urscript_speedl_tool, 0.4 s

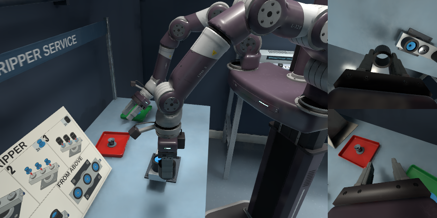R -177 565 950, -67 64 -37, -48 1 88, 52. L 11 467 490, 0 100 0, 2 0 100, 48. Base. Camera 638, 0 49 87, 100 0 0

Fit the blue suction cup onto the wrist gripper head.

speedl(in_tool([-0.109, 0.144, -0.123, -0.28, -0.05, 0.23]), a=5) # right
rq_move(115) # right
speedl(in_tool([0.000, 0.000, 0.000, 0.00, 0.00, 0.00]), a=5) # left
rq_move(153) # left
set_base([0.000, 0.000, 0.000])
